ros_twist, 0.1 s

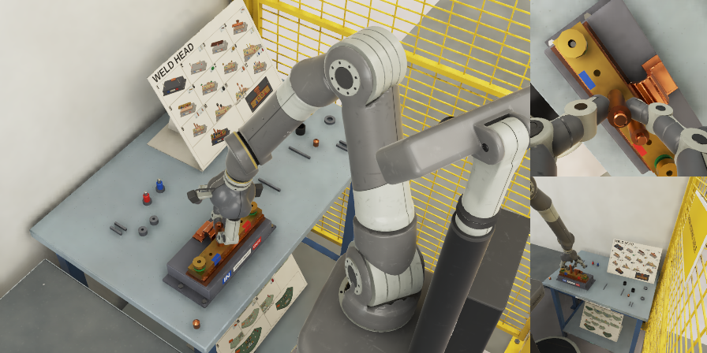R 458 -88 137, 22 11 -97, 68 -73 7, 12, tips 0 -20 175, 30 94 176, 0 16 177, -30 95 176. Camera -69 748 1446, 29 -59 -75, -89 -45 0

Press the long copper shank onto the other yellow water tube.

twist: {linear: {x: 0.000, y: 0.001, z: -0.019}, angular: {x: 0.00, y: 0.00, z: 0.00}}
gripper: {position: 0.000}
thumb: {thumb_x: 0.000, thumb_y: 0.000, thumb_z: 0.000}
index: {index_x: 0.000, index_y: 0.000, index_z: 0.000}
middle: {middle_x: 0.000, middle_y: 0.000, middle_z: 0.000}
ring: {ring_x: 0.000, ring_y: 0.000, ring_z: 0.000}
